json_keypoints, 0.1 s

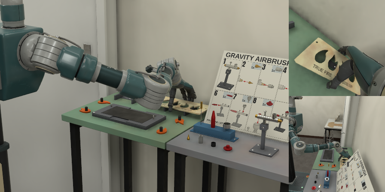R 690 -215 23, 5 0 -100, 100 8 5, 96, tips 15 -19 119, 21 113 120, 4 114 122, -12 114 117, -28 110 99. Base. Camera -880 -1312 683, 74 60 -31, 63 -78 0
{"arm": {"points": [683.8, -215.8, 143.0, 632.5, -219.8, 20.0, 748.0, -210.7, 26.2], "thumb": [14.8, -19.1, 118.9], "index": [21.4, 112.8, 120.3], "middle": [3.9, 113.5, 121.7], "ring": [-12.3, 114.0, 117.5], "little": [-27.9, 109.7, 98.6]}, "base": [0.0, 0.0, 0.000]}

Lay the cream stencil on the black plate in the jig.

{"arm": {"points": [683.0, -216.3, 141.6, 632.3, -219.8, 18.4, 747.8, -211.6, 25.3], "thumb": [14.8, -19.8, 118.9], "index": [21.3, 112.5, 120.2], "middle": [3.9, 113.1, 121.7], "ring": [-12.3, 114.1, 117.4], "little": [-28.3, 111.2, 97.7]}}
